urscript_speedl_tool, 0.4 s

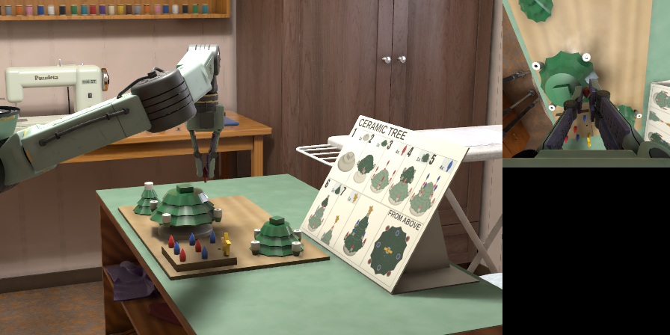R -106 384 1723, 0 100 -1, 98 0 18, 10. Base. Camera 535, 0 22 98, 100 0 0

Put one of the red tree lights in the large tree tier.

speedl(in_tool([0.102, -0.003, 0.056, -0.01, 0.02, 0.19]), a=5)
rq_move(255)
set_base([0.000, 0.000, 0.000])
